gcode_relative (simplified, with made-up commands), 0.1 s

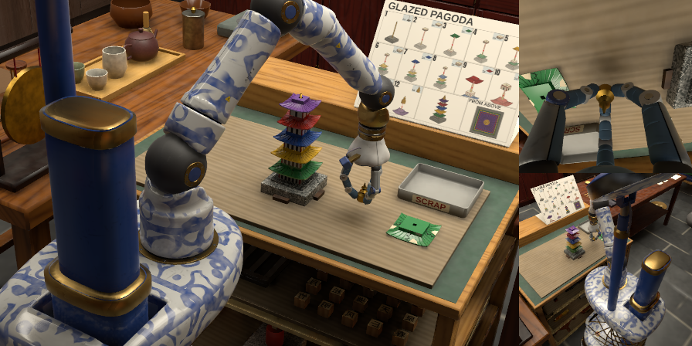R 490 -209 870, 0 0 -100, 66 75 0, 19, tips 0 -19 146, 15 9 146, -14 8 146. Base. Camera -944 -722 1777, 76 42 -50, 50 -87 4

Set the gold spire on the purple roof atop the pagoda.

G91 G1 X0.3 Y2.3 Z21.9 A0.1 B0.1 C9.2 S4.2
M100 (thumb) 0.0 1.6 -0.6
M100 (index) -1.5 -1.0 -1.0
M100 (middle) 2.0 -1.0 -1.0
